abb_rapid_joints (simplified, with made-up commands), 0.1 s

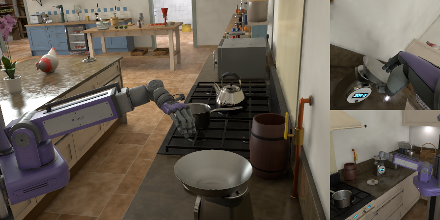R joints 28 103 25 -66 -72 71, 484 -438 1195, -3 -57 -82, -8 -81 58, 41, tips 15 17 122, 21 73 123, 4 74 123, -12 75 120, -28 77 107. Torso joints 681. Camera -102 -1290 1661, 47 81 -35, 85 -53 -7
MoveAbsJ [28.1,103.1,24.8,-66.2,-72.5,70.7], v10, fine, tool0;
g_MoveTo 41.2;
Set_thumb [15.4,17.3,122.1];
Set_index [21.0,73.2,122.7];
Set_middle [4.3,73.7,122.9];
Set_ring [-12.2,74.5,119.7];
Set_little [-27.6,77.2,107.1];
Set_torso [680.9];

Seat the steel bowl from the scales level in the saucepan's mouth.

MoveAbsJ [30.8,100.4,30.2,-67.0,-69.1,71.2], v300, fine, tool0;
g_MoveTo 37.6;
Set_thumb [15.4,21.3,122.1];
Set_index [21.0,72.6,122.7];
Set_middle [4.2,74.3,123.0];
Set_ring [-12.2,73.7,119.7];
Set_little [-27.5,75.7,108.0];
